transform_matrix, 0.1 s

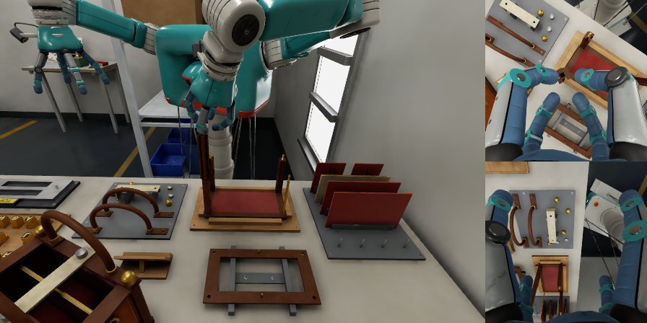R 493 -127 1161, 0 0 -100, -94 35 0, 126, tips 0 -73 123, 72 0 123, 0 72 123, -72 0 123. L 471 246 1123, -23 -40 -89, -94 -14 31, 27, tips 0 21 122, 20 0 122, 0 -19 122, -19 0 122. Base. Camera 851 498 1306, -78 -34 -53, -41 91 3
right matrix: -0.348 -0.938 0.003 0.493 -0.938 0.348 0.004 -0.127 -0.005 -0.002 -1.000 1.161; gripper: 0.126; thumb: 0.000 -0.073 0.123; index: 0.072 0.000 0.123; middle: 0.000 0.072 0.123; ring: -0.072 0.000 0.123
left matrix: 0.249 -0.942 -0.226 0.471 -0.904 -0.142 -0.404 0.246 0.348 0.305 -0.886 1.123; gripper: 0.027; thumb: 0.000 0.021 0.122; index: 0.020 0.000 0.122; middle: 0.000 -0.019 0.122; ring: -0.019 0.000 0.122
base: 0.000 0.000 0.000

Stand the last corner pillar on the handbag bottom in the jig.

right matrix: -0.348 -0.938 0.004 0.493 -0.938 0.348 0.004 -0.127 -0.005 -0.002 -1.000 1.161
left matrix: 0.116 -0.977 -0.177 0.470 -0.967 -0.070 -0.245 0.241 0.227 0.200 -0.953 1.122; gripper: 0.032; thumb: 0.000 0.022 0.123; index: 0.023 0.000 0.124; middle: 0.000 -0.023 0.123; ring: -0.022 0.000 0.123
